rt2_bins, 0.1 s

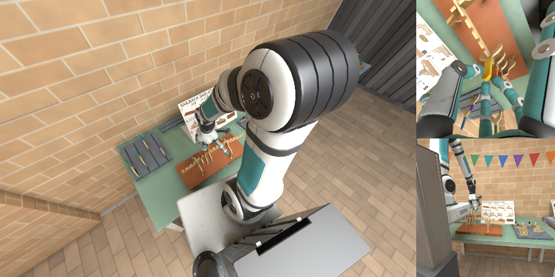R 395 -16 239, 9 -5 -99, -25 97 -7, 23, tips 0 -20 147, 113 -36 129, 12 16 147, -11 15 147, -110 -36 131. Base. Camera 6 157 913, 51 -23 -83, -41 -91 0

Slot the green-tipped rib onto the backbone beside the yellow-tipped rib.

0 128 129 132 128 128 128 217 128 128 128 128 128 128 128 128 128 128 128 128 128 128 128 128 128 128
